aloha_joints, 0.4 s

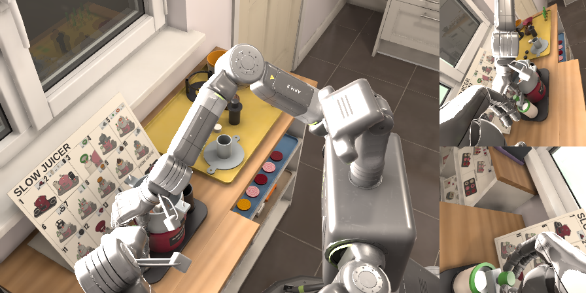R joints 129 3 -118 87 86 -55 63, 547 69 971, 6 -15 -99, 92 38 0, 15, tips 15 30 125, 24 60 125, 7 60 125, -10 43 56, -22 42 51. L joints 102 49 -48 81 114 -107 -31, 462 261 1153, 0 -1 -100, -20 98 0, 30, tips 15 -25 124, 24 -69 125, 6 -69 125, -10 -40 66, -21 -39 60. Torso joints 219. Base. Camera 261 667 1957, 8 -67 -74, -99 -13 0
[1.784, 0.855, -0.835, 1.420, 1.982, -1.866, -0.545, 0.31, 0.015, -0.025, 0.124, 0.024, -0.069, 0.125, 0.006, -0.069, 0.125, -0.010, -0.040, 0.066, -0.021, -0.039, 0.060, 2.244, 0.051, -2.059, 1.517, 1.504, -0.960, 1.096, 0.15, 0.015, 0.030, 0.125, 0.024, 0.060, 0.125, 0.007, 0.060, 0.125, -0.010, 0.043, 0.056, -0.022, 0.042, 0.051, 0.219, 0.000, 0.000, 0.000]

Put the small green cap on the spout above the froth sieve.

[1.785, 0.854, -0.835, 1.420, 1.982, -1.866, -0.545, 0.31, 0.015, -0.025, 0.124, 0.024, -0.069, 0.125, 0.007, -0.070, 0.125, -0.010, -0.040, 0.067, -0.021, -0.040, 0.060, 2.208, 0.044, -2.028, 1.513, 1.445, -1.019, 1.100, 0.00, 0.016, 0.043, 0.121, 0.023, 0.056, 0.124, 0.006, 0.053, 0.122, -0.011, 0.042, 0.056, -0.022, 0.041, 0.051, 0.219, 0.000, 0.000, 0.000]
